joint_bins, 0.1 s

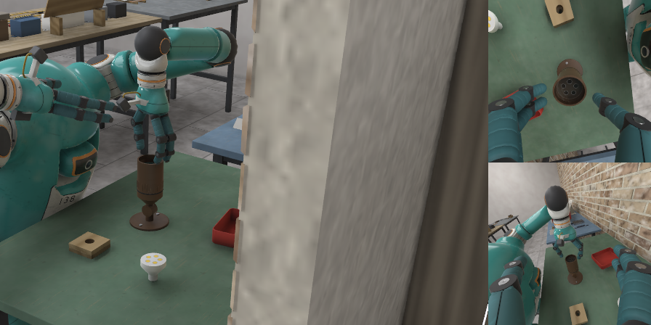R joints 40 70 58 128 -44 80 -85, 301 -236 1193, 30 92 -25, 93 -34 -13, 126, tips 0 -75 146, 12 74 147, -12 74 147. L joints 133 39 -64 109 -66 99 -108, 349 -31 1028, 1 0 -100, -85 52 0, 69, tips 0 43 145, 12 -42 146, -12 -42 146. Torso joints 379. Camera 920 -1236 1563, -26 88 -38, 95 31 7

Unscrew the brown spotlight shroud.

128 128 128 128 128 128 128 255 128 128 128 128 128 128 128 128 128 124 127 126 132 124 125 130 122 128 126 128 128 130 128 128 130 128 128
